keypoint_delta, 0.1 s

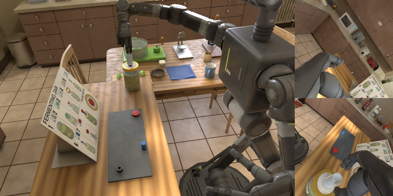R -132 559 1155, -2 100 0, 9 0 -100, 50, tips 15 14 124, 24 79 126, 7 79 125, -10 40 66, -21 39 60. L 155 479 312, -75 9 66, 63 -19 75, 96, tips 15 12 123, 21 -106 124, 4 -106 125, -13 -107 122, -28 -104 102. Base. Camera 1718, -3 62 78, 100 5 0

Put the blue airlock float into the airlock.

R500498500500500496499500504t501501500i500500500m500500500r500500500l499500499 L500500500500500500500500501 B500500500
